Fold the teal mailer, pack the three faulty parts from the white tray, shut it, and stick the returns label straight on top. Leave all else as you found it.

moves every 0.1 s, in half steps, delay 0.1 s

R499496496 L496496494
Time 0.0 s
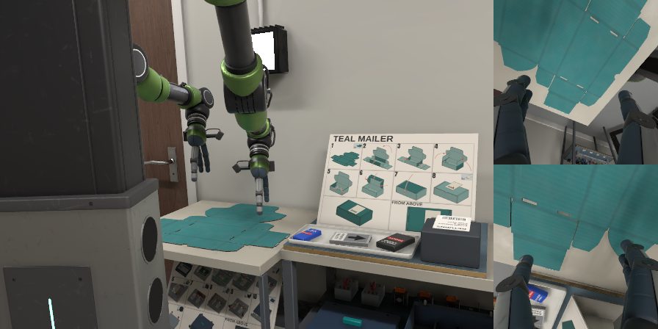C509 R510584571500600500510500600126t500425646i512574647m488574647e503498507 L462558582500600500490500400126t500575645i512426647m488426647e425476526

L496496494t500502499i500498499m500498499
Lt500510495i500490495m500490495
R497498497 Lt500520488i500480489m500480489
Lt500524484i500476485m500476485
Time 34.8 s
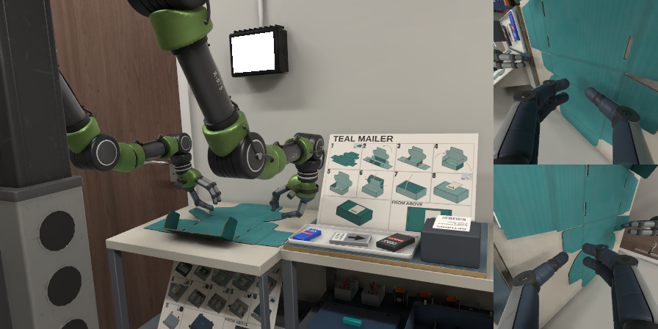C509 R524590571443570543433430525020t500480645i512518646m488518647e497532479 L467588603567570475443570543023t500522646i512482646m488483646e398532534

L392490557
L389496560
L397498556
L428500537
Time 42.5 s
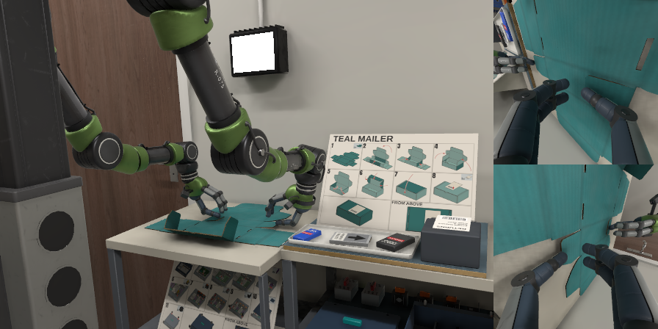C509 R520595573435561545441422521022t500479646i512518646m488518647e498530481 L474596599567570474443570543017t500517645i512482646m488483646e400531534

R472464514494502485500 Lt500522504
R466466518492502485500t500504500 Lt500522504
R461472523493502489500t500504499 Lt500523504
R456478525
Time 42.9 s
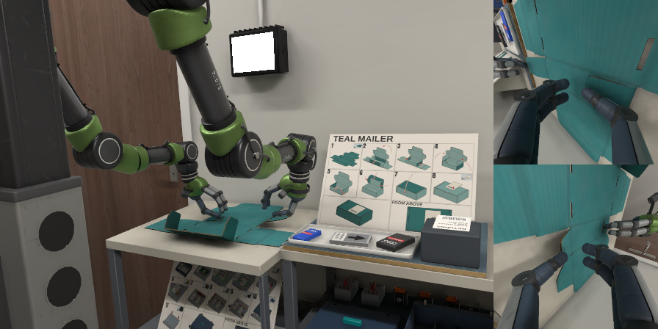C509 R517588575441568544435428524021t500480646i512518646m488518647e495532481 L474596599567570474443570543018t500517645i512482646m488483646e400531534

R451488526498500499500t500501500 Lt500523504
R449498525
R449510525t500495502
R449518525t500492503 Lt500524504
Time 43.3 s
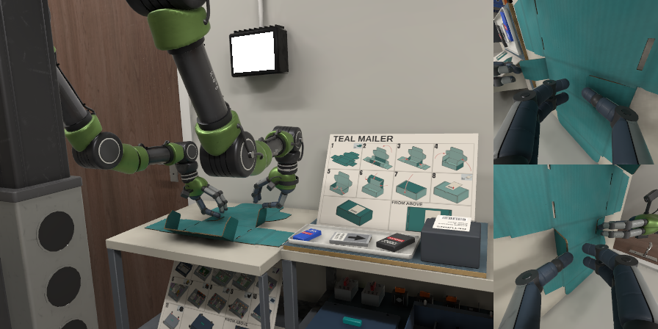C509 R510584579443570543433430526012t500488643i512518646m488518647e492531482 L474596599567570474443570543018t500518645i512482646m488483646e401531534

R449526525t500489504
R447532525t500485505
R450540523t500483506 Lt500525504
R456540525
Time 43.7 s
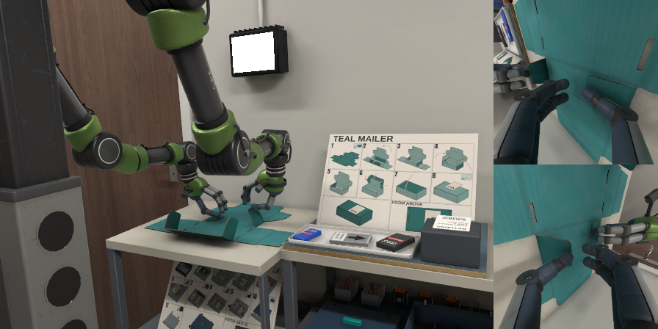C509 R501588584443570543433430526017t500484645i512518646m488518647e489531485 L474596599567570474443570543018t500518645i512482646m488483646e401531534

R466540518t500495501 L494504500499500508500
R477536511t500499500 L491490503497500520500t500526504
R490516505495500496500 L487476506495500532500
R501494498482500492500t500499500 L487468508495500539500
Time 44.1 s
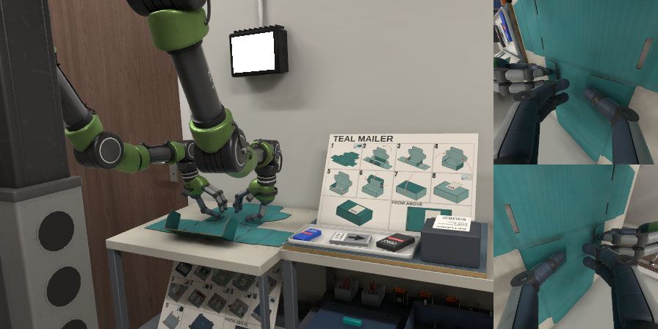C509 R495595588443570543433430526024t500477647i512518646m488518647e488530487 L473595599564573474440568543023t500523647i512482646m488483646e402530535

R508478494471500486500t500499500 L484466511497502541500t500512501
R518466491465498484500 L478466514497502539500t500501500
R523462489466498482500t500501500 L472474516495502539500t500493499
R526468486466498482500t500501500 L469482517495500539500t500483498
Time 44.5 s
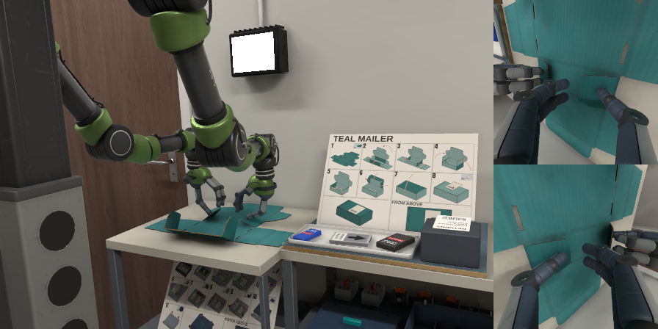C509 R496593587448579532429439535023t500478646i512518646m488518647e488527493 L470590602544585472426553542042t500541649i512482646m488483646e408526540

R529476482466500482500t500501500 L466490518495500539500t500481497
R534484482463500483500t500502500 L466500520496502537500t500485497
R535494482465498484500 L469510517499502529500
R535502482465498484500t500502499 L476520509
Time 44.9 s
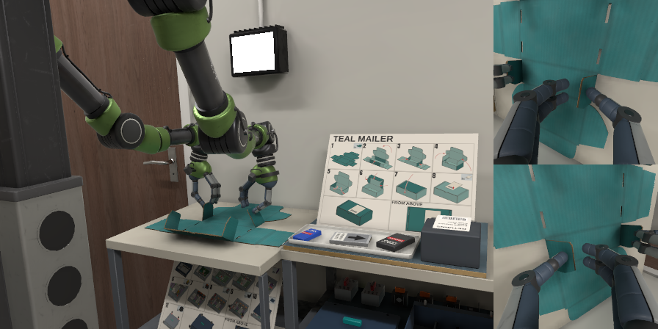C509 R502588584457589513423456546021t500479646i512518646m488518647e489520502 L464588605523592469416535541023t500522646i512482646m488483646e414518547

R529510482473498487500 L485522501500500506500t500494500i500505500m500504500
R518518483 Lt500495500
R510520484 Lt500495500m500504500
L497498497t500495500i500505500m500504500
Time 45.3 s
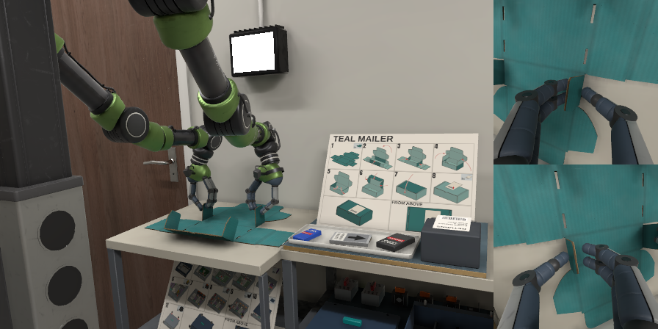C509 R507590581464593497420471552019t500481645i512518646m488518647e491511511 L461592607516593468414529541014t500516646i512485647m488485646e416515549

Lt500495500i500505500m500504500
Lt500495500i500505500m500504500
R499500497t500504500i500495500m500495500 Lt500495500i500505500m500504500
Lt500495500i500505500m500504500
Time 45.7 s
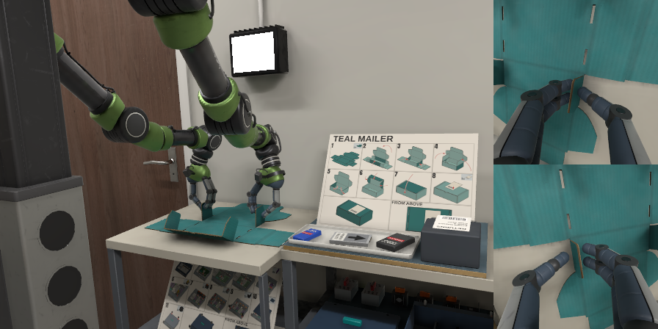C509 R508592580464593497419471552019t500481645i512518646m488518647e491511511 L461592607516593468414529541004t500511646i512490647m488489646e416515549

Rt500504500i500495500m500495500 Lt500500499i500501500m500504500
Rt500504500i500495500m500495500 Lt500495498i500504498m500503499
Rt500504500i500495500m500495500 Lt500485492i500512494m500510495
Rt500504500i500495500m500495500 Lt500476487i500518491m500516492
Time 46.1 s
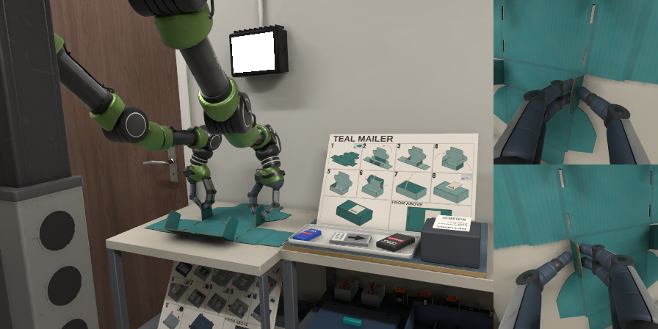C509 R508592581464593497419471552009t500486645i512513647m488513647e491510511 L461592607516593468414529541001t500510646i512492647m488492647e416515549

Rt500504500i500495500m500494500 Lt500475485i500520490m500518491
Rt500504500i500495500m500494500 Lm500518491
Rt500501500i500499500m500499500 Li500520490m500518490
Rt500509495i500493496m500493496
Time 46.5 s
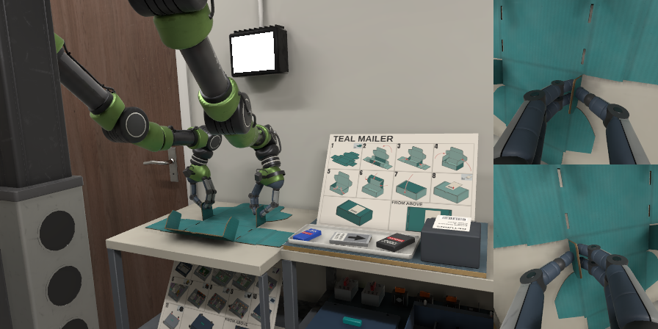C509 R508592581464593497419471552000t500490646i512507647m488507648e491510511 L461592607516593468414529541000t500506644i512493646m488492646e416515549

Rt500518490i500486493m500486492
Rt500524486i500481490m500480489
Rm500481490
hold
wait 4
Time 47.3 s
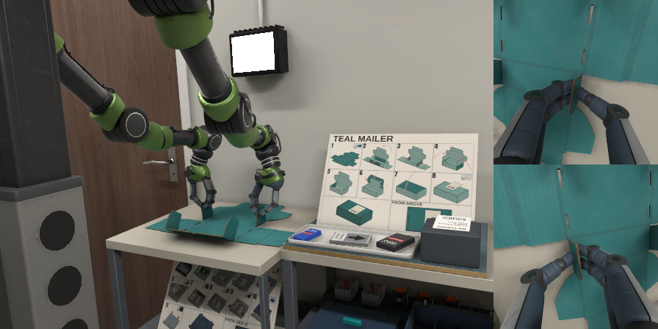C509 R508592581464593497419471552000t500492644i512506646m488506646e491510511 L461592607516593468414529541000t500506644i512493646m488492646e416515549

hold
hold
R500496494 L499496496
Lt500478487m500519490
hold
R499496497
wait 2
R483496494513500492500 L485498495513500494500
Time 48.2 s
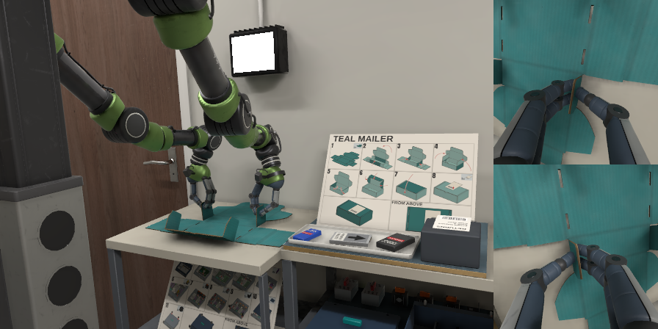C509 R508592580464593497419471552000t500492644i512506646m488506646e491511510 L461592607516593468414529541000t500507644i512493646m488492646e416516549

R468494494526502486500 L471496492525500487500
R454492487534502480500 L456494487534500482500
R451490488536500480500 L454492487537502479500
R451494488537500479500 L454496487537502479500
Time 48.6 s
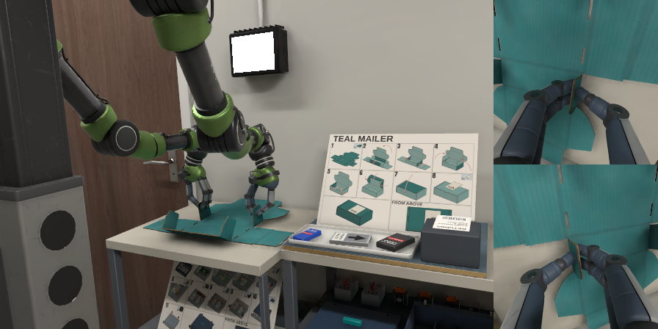C509 R504592580471595508418471549000t500492644i512506646m488506646e486522500 L457591607522595480415529545000t500507644i512493646m488492646e408526540

R454498491539500479500 L457500490539500479500
R456500494539500479500 L456502492539500479500
R456500494538500481500 L456502492539500477500
R454502491538500481500 L457504490539500477500
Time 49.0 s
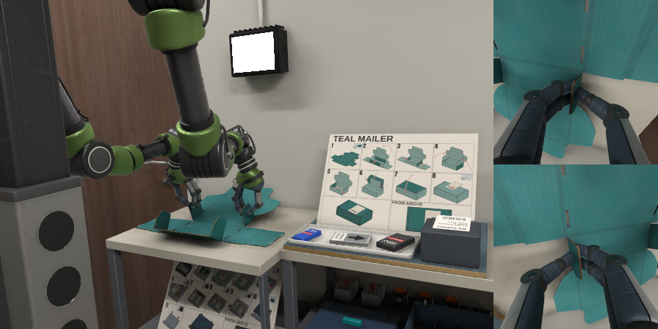C509 R496591579484594530414472542000t500492644i512506646m488506646e478533484 L449591605534594501419529552000t500506644i512493646m488492646e395536524

R453502490539500479500 L457506490539500477500
R453504490539500479500t500521488i500481490m500480489 L457508490539500479500
R456506494536498480500 L457510490537500479500
R468506495526498486500 L471508492526500486500
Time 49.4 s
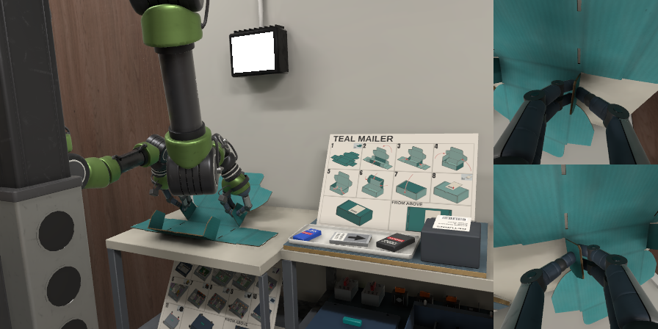C509 R488591578496586551410474536000t500492644i512507646m488506646e473539470 L442591604546586523423526558000t500506644i512493646m488492646e384541508

L484506497
L496504501505500497500
R499502502502500501500
hold
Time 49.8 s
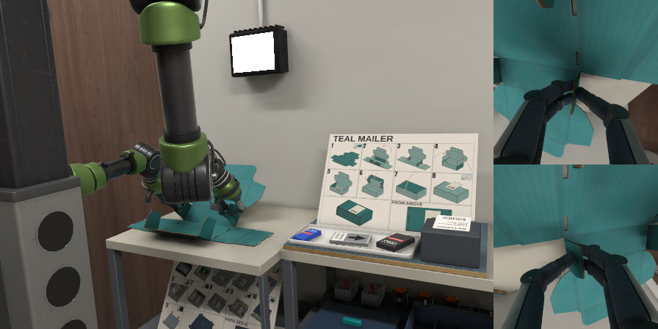C509 R485592578501580560409476533000t500493643i512507646m488506646e472540464 L438591604552579532425525561000t500506644i512493646m488492646e379542501

Rt500520489 L501504498
R499502497t500518491i500482491m500481490 Lt500480489i500518491m500518491
R495508490497500503500t500515493i500484492m500484491 L497510491497500503500t500484492i500516493m500515493
R491514482492500506500t500512495i500486494m500486493 L493518483492500506500t500486494i500514494m500513494
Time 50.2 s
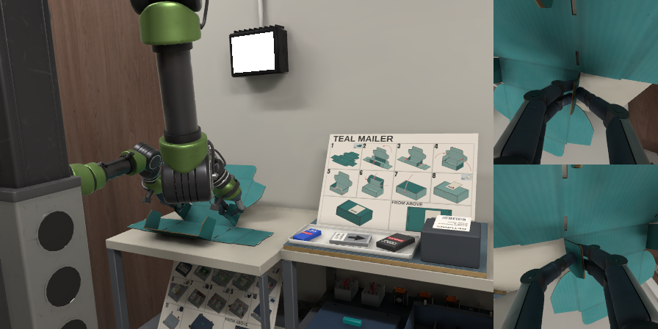C509 R484592578501579561409476533000t500493643i512507646m488506647e472540464 L438591604552579532425525561000t500507644i512493646m488492646e379542501

R487522477t500511496i500487494m500487493 L489524477t500487494i500512494
R486530472493498502500t500509497m500488494 L487532475t500488495i500512495m500512495
R486536472t500508497 L487538477t500490496i500511495m500511495
R489538477t500507498m500488495 L490540480
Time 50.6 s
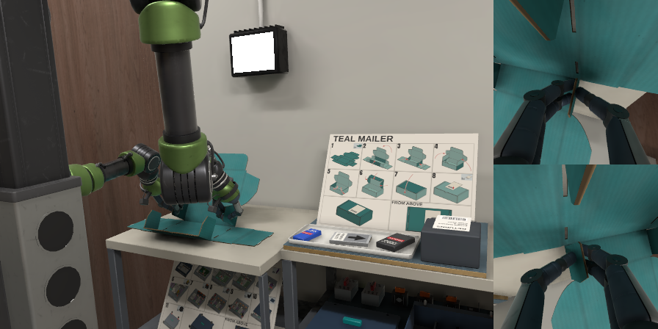C509 R482594575499581558409475534000t500493643i512509647m488507646e472540463 L436594600550581530424525560000t500506644i512493646m488491646e378542500

R492536485t500506498i500486493m500489495 L494538485t500492497
R495532490 L497532491i500511495
R497524495t500505499 L499524496t500493497
R500516500497500501500 L500516500497500501500
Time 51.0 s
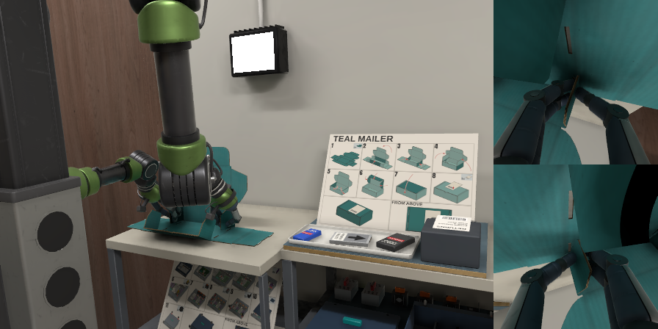C509 R481598572499581558409475533000t500493643i512509648m488506646e471541460 L435598598550581530424525560000t500506644i512493647m488490646e377543497

Rt500504499i500485492m500491496
Lt500493498i500510495
R500508500
hold
Rt500504499i500488494m500493497
R502504501t500501500i500495498m500497499
R502500501t500499500i500501500m500501500
R502494501t500498500i500502500m500502500
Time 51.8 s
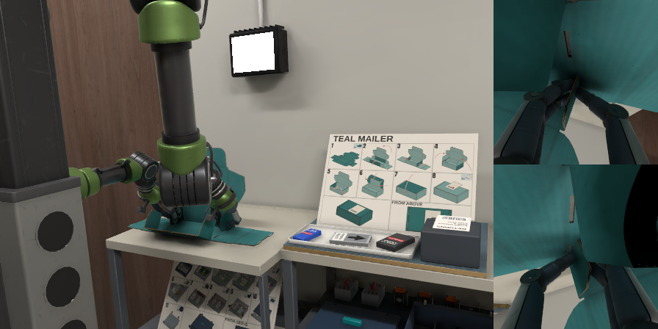C509 R481599572499581558409475534000t500492643i512509647m488506646e471541460 L435599598550581529424525560000t500506645i512493647m488490646e377543497

R500488500t500497500i500503500m500503500
R499466496t500496500i500504499m500504500 L501510498
R499442489t500495501i500504499m500505500 L501514498
R504422482t500487501i500511499m500513500 L501516498
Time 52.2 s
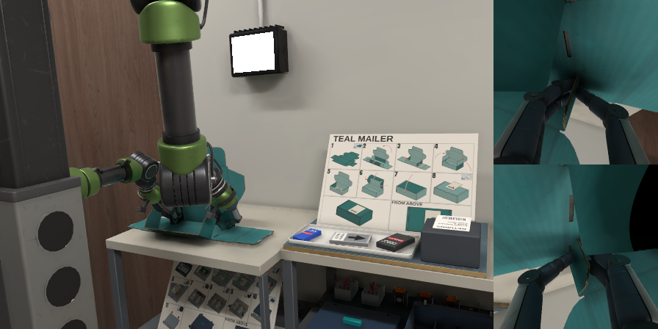C509 R481597572499582557409475534005t500489643i512513648m488509646e471541460 L435599598550581529424525560000t500506645i512493647m488490646e377543497

R510414476500498500500t500493502i500504500m500506501 L501518498
R517424470502490501500t500488501i500510500m500512500 L501520498
R522444467501480503500t500483501i500515500m500516500 L501522498
R523464468503468503500t500476500i500522500m500523500 Lt500489495i500510496m500510497
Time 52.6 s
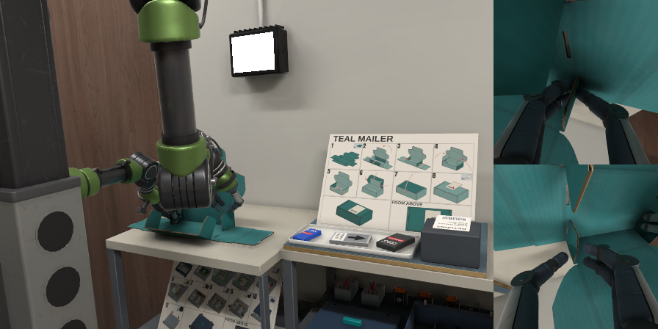C509 R482582568497582558409475532023t500479645i512520647m488519647e472542456 L435599598550581530424525560000t500506644i512492646m488490646e377543497

R525478468503460505500t500473500i500526500m500527500
R525484470503456503500t500472500i500528500m500528500
R525486470503456503500t500473500i500528499m500528500
R525488470505456504500t500476499i500528498m500528498
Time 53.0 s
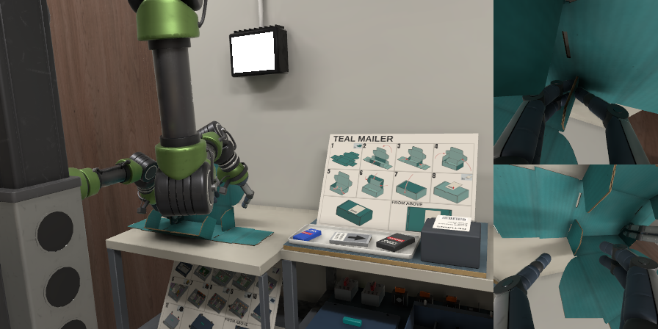C509 R486577562482581556405472510082t500449646i512548648m488548647e473542448 L435599598551581530424525560000t500505644i512492646m488490647e377543497

R525488470504456506500t500474492i500527493m500528493
R525486470504456506500t500478490i500523490m500523490
R525488470503456503500t500485492i500514492
R516494472503456503500t500493496
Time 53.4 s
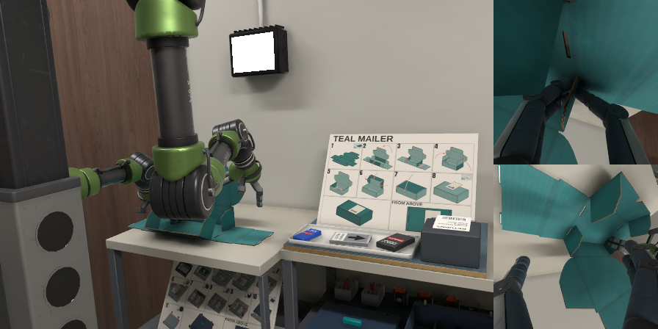C509 R490574556465578551406469483126t500418640i512581642m488581642e473543443 L435599598551581530424525560000t500505644i512492646m488490647e377543497

R507504473506456502500
R489520475512460496500
R472534476520464490500 L499522496
R457548477523466487500
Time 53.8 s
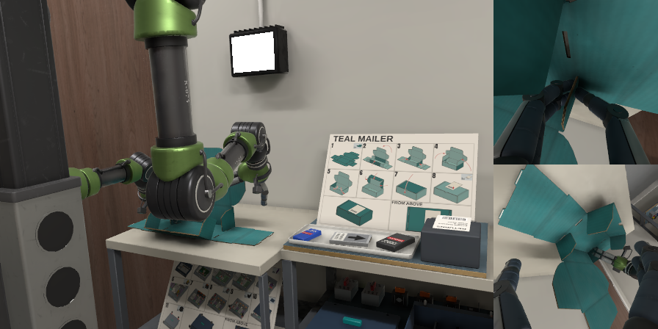C509 R492575551451576543415470457126t500411637i512588638m488588637e472543441 L435599598551581530424525560000t500505644i512492646m488490647e377543497

R448556480526468486500
R444562485526468486500
R442566491526468486500
R441574512523472487500
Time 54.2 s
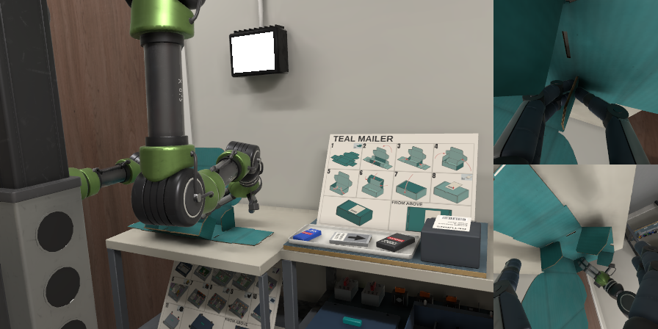C509 R483584547449574544424485436126t500411637i512588638m488588637e468542431 L435599598551581530424525560000t500505644i512492646m488490647e377543497

R440580533520476490500
R457560534513484494500
R478532520
hold
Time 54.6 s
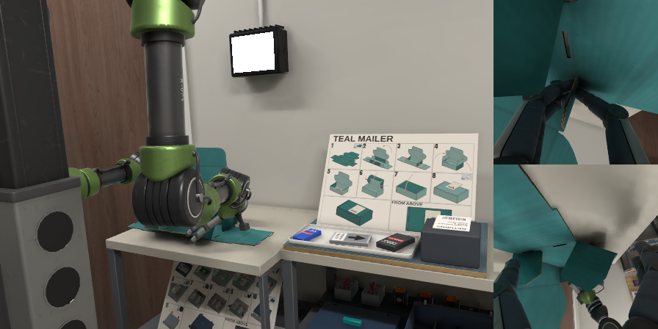C509 R473597550447572545435499424126t500411637i512588638m488588637e469542430 L435599598551581530424525560000t500505644i512492646m488490647e377543497

hold
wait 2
R501500503
R501502504
R502502507
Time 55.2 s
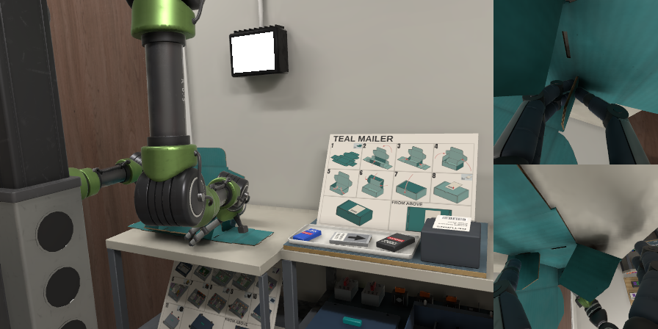C509 R472598551447572545435500424126t500411637i512588638m488588637e470542431 L435599598551581530424525560000t500505644i512492646m488490647e377543497

hold
hold
hold
R501512511 Lt500492496i500509497m500510496
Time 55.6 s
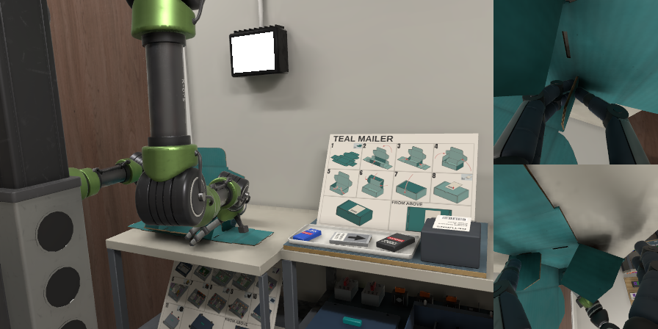C509 R472598552447572545435500424126t500411637i512588638m488588637e470542432 L435599598551581530424525560000t500505644i512492646m488490647e377543497

R503522522500502500500 Lt500494498i500507498m500508497
R511516531 Lt500496499i500506499m500506498
R518502535499504502500 Lt500497499i500505499m500505498
R521486532497504503500 Lt500498499i500504499
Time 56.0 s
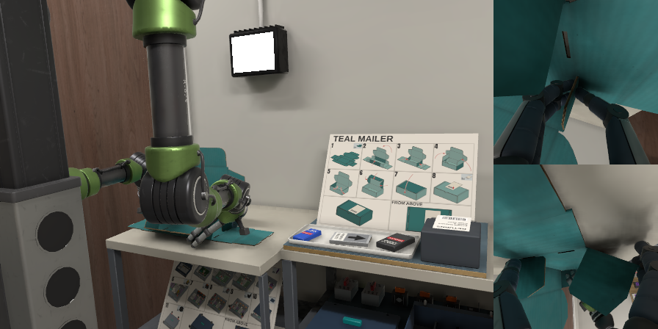C509 R473601556447572545435500424126t500411637i512588638m488589637e471542435 L435599598551581530424525560000t500506644i512492646m488489647e377543497

R523476533497506503500m500498502 Lt500498500m500504499
R522476535m500495504 Lt500499500i500503500
R523478539497504501500m500493505
R525484540497504501500m500491506 Lm500503499
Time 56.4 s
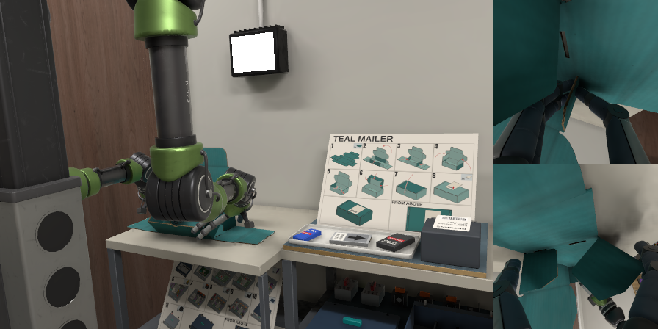C509 R477597561447572545433497426126t500411637i512588638m488595633e472543440 L435599598551581530424525560000t500507645i512492646m488490647e377543497

R522488541497504503500m500489507
R508498534494496504500m500488507 Li500503500
R491502527496486507500m500489506
R480508523495478509500m500489506 Lt500499500i500503500
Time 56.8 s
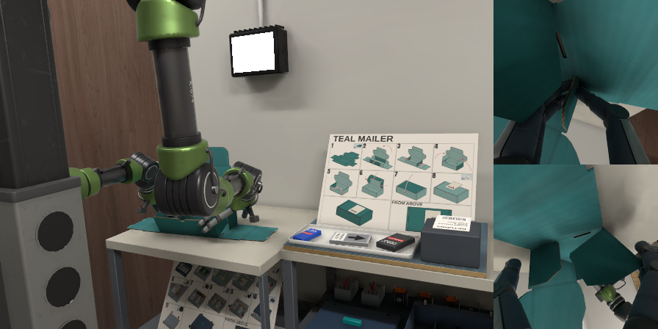C509 R480595567444571542434493425126t500411637i512588637m488591636e474542447 L435599598551581530424525560000t500507645i512491646m488490647e377543497

R474510521494476511500m500489506
R473510523494476511500
R472510520494478511500i500498502 L499520496i500502500m500501500
R474508514496484507500t500506504i500499501m500499501 L499512496t500499499i500500501
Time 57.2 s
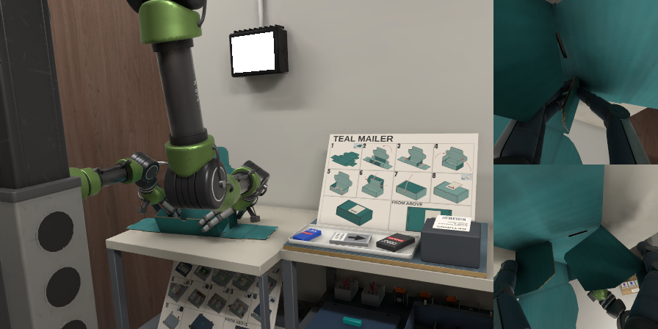C509 R477596570434568532447488416126t500406633i512590636m488586638e477541456 L435599598550581530424525560000t500509645i512492646m488492646e377543498

Rm500504498 L502504494t500499499i500498500m500498500
Rt500510507m500502499 L502496494t500500499i500496500m500496500
Rt500509506 L502484494t500501500i500496500m500495500
L496462492t500504500i500498499m500494500
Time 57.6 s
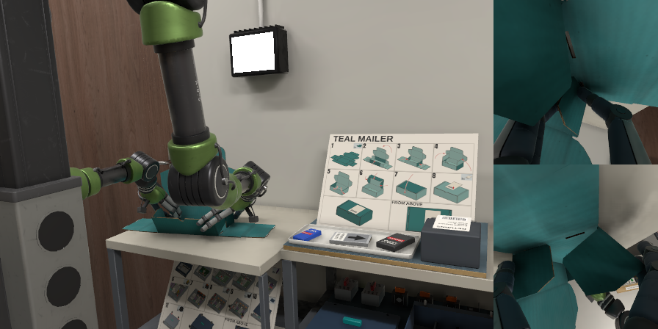C509 R475597571432567529451486414126t500405633i512591636m488588638e478541459 L435599598550582529424525560006t500511645i512486647m488489646e377543497

R494500498497496501500 L492442487t500505500i500498499
L484426486t500513499i500488499m500489500
Rt500499500i500498501m500501500 L475420492498500499500t500506500i500495500m500496500
Rt500499500 L463430502492502497500t500510500i500490500m500490500
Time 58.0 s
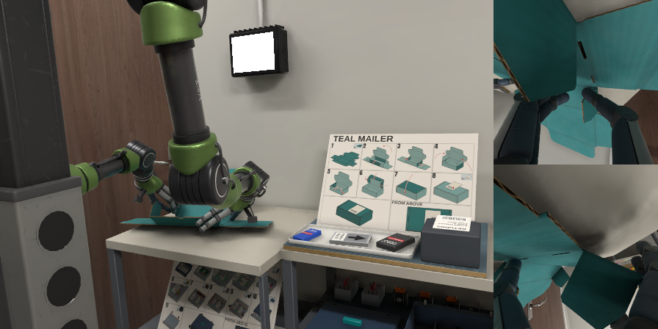C509 R474597571431567526452485413126t500411637i512589637m488588638e478541460 L433588597550582529424525560023t500521645i512480646m488481646e376543495

L452450511485504495500t500509500i500492500m500490500
L442476523475508494500
L435496531467510491500
L432508534463510490500
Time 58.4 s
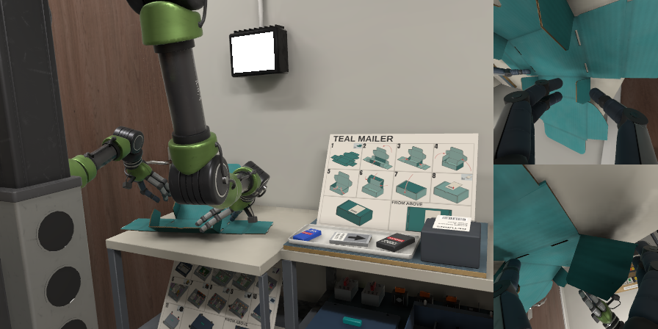C509 R474597571431567526452485413126t500410637i512588637m488589638e478541460 L424580599553583518427534559041t500530645i512472646m488472646e377543497

L431510536461510489500
L430510533461510489500
L430510533461512489500
L430510533461512489500
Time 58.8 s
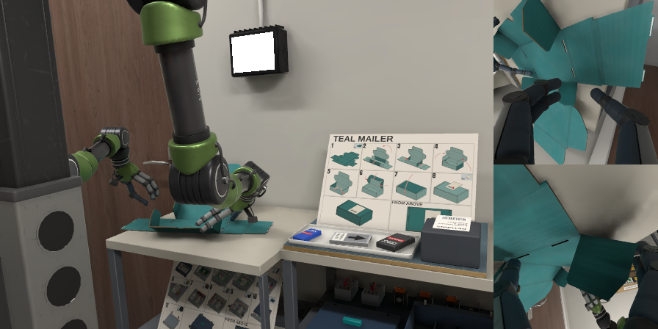C509 R474598571431567526452485413126t500410637i512588637m488589638e478541460 L412582605560580495434553553043t500531645i512471646m488470646e379541512

L436510533466510489500
L454506523477506492500
hold
R501498496
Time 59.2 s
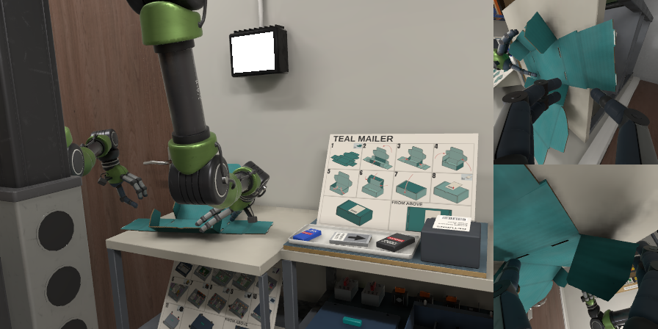C509 R474598571431567526452485413126t500410637i512588637m488589638e478541460 L402584610564573476440566545043t500531645i512471646m488470646e376537528

L502498494499500502500
hold
hold
hold
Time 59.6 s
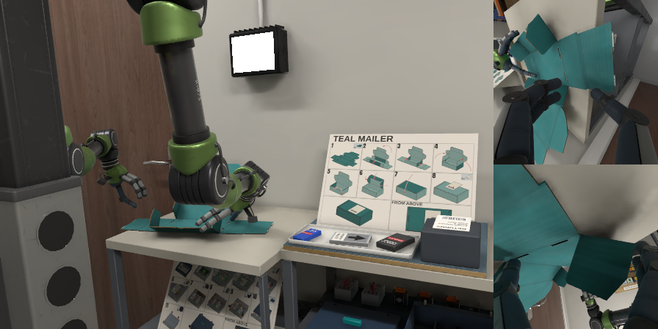C509 R474597571431567526452485413126t500410637i512588637m488589638e478541460 L402584610563574476440566545043t500531645i512471646m488470646e376537529

hold
hold
R499498496 L503500499
hold
hold
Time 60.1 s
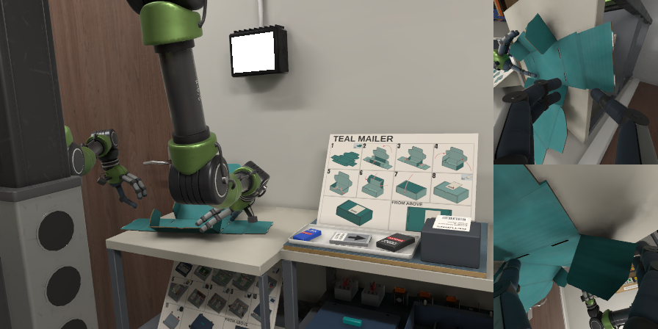C509 R474597571431567526452485413126t500410637i512588637m488589638e478541460 L402584610563574476440566545043t500531645i512471646m488470646e376537529

hold
R521472488
R541446480t500504502i500497502m500496502
R552430477500502500500t500505503i500498501m500495503
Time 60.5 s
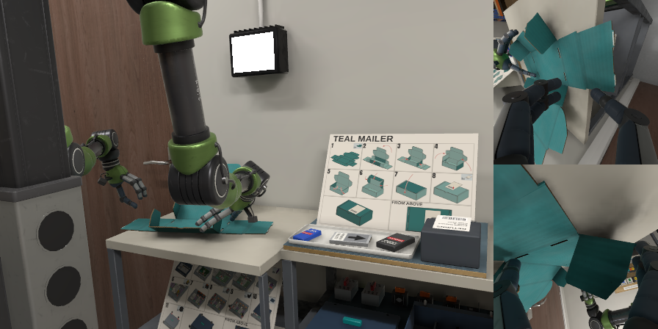C509 R474596571431567526452485413126t500410637i512588637m488589638e478541460 L402584610563574476440566545043t500531645i512471646m488470646e376537529

R551432481497508501500t500505503i500498502m500494503 L501492496502498501500t500497500i500503500m500504500
R540440494494520500500t500511507i500490506m500488507 L516474491511492506500i500502500m500502500
R530446504490532499500t500511506i500489507m500488506 L531454483520482511500t500490498i500508499m500508499
R523452512486538497500t500511505i500488507m500490505 L545444479527476515500t500496500i500504500m500504500
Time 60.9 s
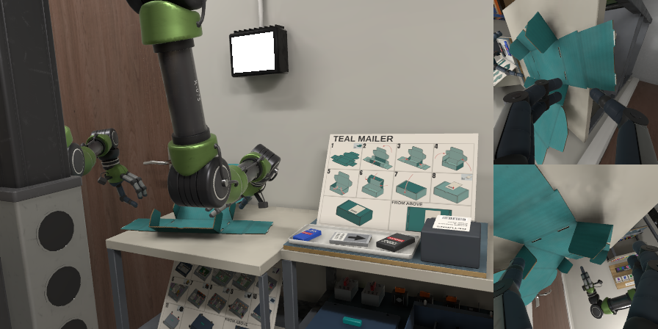C509 R483585568432567529448483416126t500417641i512585640m488582642e479541457 L403583610563575478439565545040t500529645i512472646m488472646e377537528

R520454515486542497500t500511502i500490504m500490502 L553446480528476516500t500497501i500504501m500504501
R519458519486542497500t500512501i500489502m500487501 L563460483530476518500t500497500i500503500m500503500
R516462520486542497500t500512500i500487500m500487500 L570476488528476516500t500486496i500510497m500511497
R510468527486542497500t500512500i500489500m500488500 L575490489528474516500t500497499i500503499m500503499
